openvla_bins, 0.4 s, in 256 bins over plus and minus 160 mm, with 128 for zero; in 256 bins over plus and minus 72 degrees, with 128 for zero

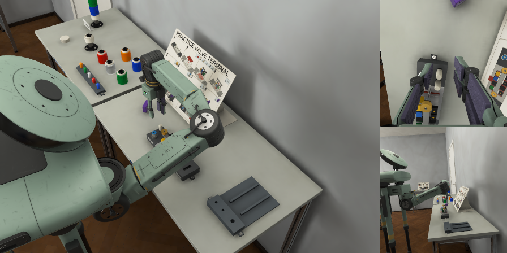R -138 -63 1474, -1 70 71, 74 -47 48, 37. Base. Camera 1115, 1 -70 -71

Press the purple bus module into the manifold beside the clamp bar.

95 79 176 129 98 97 138 128 128 128
